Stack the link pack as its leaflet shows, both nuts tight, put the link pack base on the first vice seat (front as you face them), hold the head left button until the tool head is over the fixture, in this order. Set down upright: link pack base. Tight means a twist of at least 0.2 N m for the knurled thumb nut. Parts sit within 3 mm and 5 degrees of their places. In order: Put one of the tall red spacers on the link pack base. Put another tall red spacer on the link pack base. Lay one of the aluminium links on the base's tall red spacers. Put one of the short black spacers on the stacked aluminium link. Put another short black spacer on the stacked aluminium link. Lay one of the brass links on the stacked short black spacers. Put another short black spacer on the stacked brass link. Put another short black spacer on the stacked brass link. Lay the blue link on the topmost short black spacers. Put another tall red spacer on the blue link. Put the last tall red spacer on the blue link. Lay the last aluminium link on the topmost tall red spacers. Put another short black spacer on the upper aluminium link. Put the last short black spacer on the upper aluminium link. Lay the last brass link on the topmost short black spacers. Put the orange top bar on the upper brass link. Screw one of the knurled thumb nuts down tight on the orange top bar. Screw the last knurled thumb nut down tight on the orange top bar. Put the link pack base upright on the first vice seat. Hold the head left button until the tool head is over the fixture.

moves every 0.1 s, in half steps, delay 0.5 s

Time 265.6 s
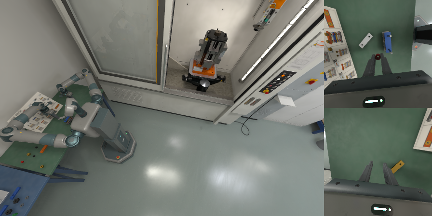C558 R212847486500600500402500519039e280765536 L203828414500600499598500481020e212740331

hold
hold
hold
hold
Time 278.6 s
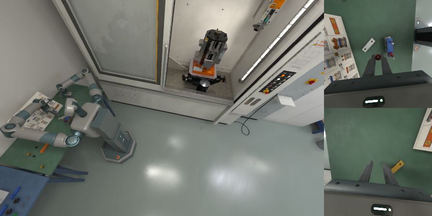C558 R212847486500600500402500519039e280765536 L203827417500600500598500481019e213738335

hold
L518500503
L535500509
L554500517
L565500521e509486528
L569502522
L569504522
L560510518
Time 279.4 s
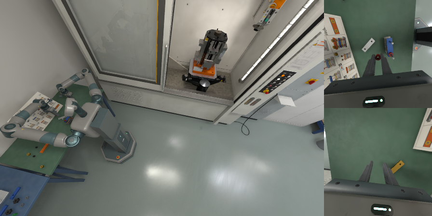C558 R212847486500600500402500519039e280765536 L205827418500600500598500481019e213737336

L546516513
L531520508
L518522503
hold
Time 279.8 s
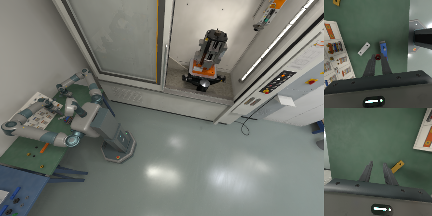C558 R212847486500600500402500519039e280765536 L215828422500600500598500481019e215735340

L502508498
hold
hold
hold
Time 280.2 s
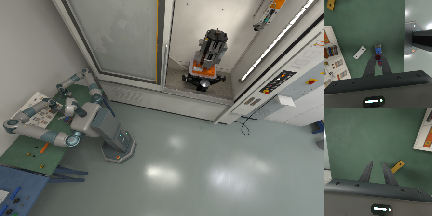C558 R212847486500600500402500519039e280765536 L220831424500600500598500481019e215735344

L503518496
L503538496
L503556496
L502564498
L502558498e491534515
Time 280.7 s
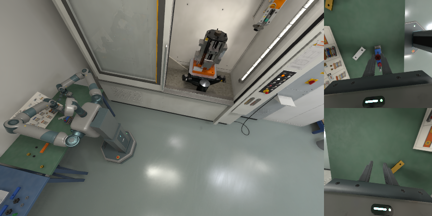C558 R212847486500600500402500519039e280765536 L221832424500600500598500481019e215736344

L502548498500500500520e493528513
L502528498
hold
L501504496
